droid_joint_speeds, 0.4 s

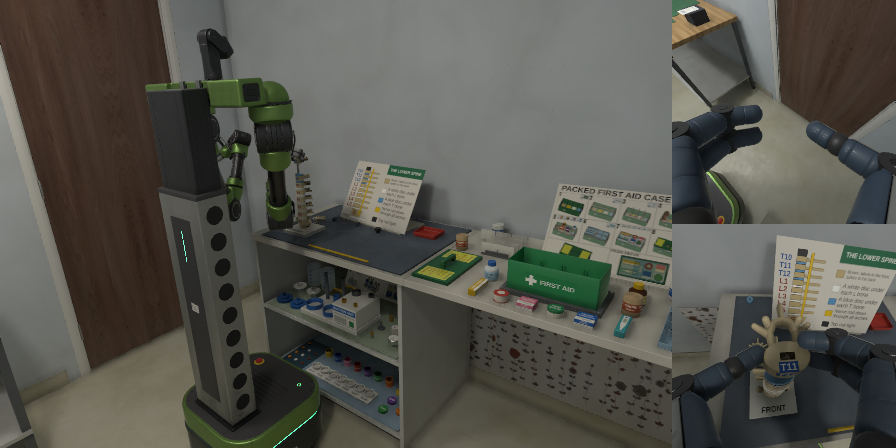R joints -53 22 133 -12 -98 111, 482 101 1144, 82 -14 -55, -4 -98 19, 31, tips 0 -25 129, 12 20 129, -12 27 131. L joints 25 11 139 -52 -99 134, 298 544 1119, -56 65 -52, 79 61 -8, 38, tips 0 29 130, 12 -27 131, -12 -27 131. Torso joints 583. Base. Camera -877 -1376 1507, 69 65 -32, 67 -74 -6

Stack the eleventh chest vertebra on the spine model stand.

[0.00, -0.01, 0.00, 0.00, 0.01, 0.00, 0.88, 0.000, 0.000, 0.000, 0.000, 0.000, 0.000, 0.000, 0.000, 0.000, 0.00, 0.00, 0.00, 0.00, 0.00, 0.00, 0.70, 0.000, 0.000, 0.000, 0.000, 0.000, 0.000, 0.000, 0.000, 0.000, 0.000, 0.000, 0.000, 0.000]
